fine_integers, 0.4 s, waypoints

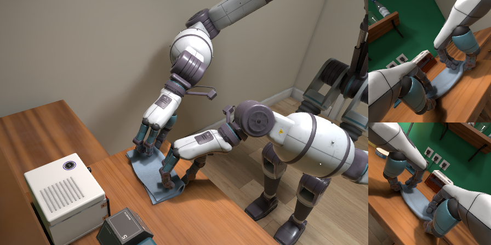R 727 -185 791, 21 -1 -98, 95 25 20, 23, tips 22 36 153, 30 80 154, 6 80 154. L 744 -47 793, 29 -4 -96, -89 35 -28, 23, tips 21 -36 153, 30 -80 155, 6 -80 155. Camera 1100 324 1377, -55 -57 -61, -77 63 9
72734,-18476,79109,18170,23442,1824,2335,2150,3603,15307,2977,7991,15449,582,7966,15405,74376,-4654,79291,-16505,23951,-2921,2310,2116,-3632,15323,2961,-7999,15502,577,-7965,15488

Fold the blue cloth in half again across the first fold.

72647,-18762,81509,18172,23444,1825,2607,2154,3392,15301,2975,8157,15477,582,8166,15405,74333,-4784,80592,-15675,24580,-2857,2571,2118,-3431,15323,2961,-8112,15430,577,-8065,15388
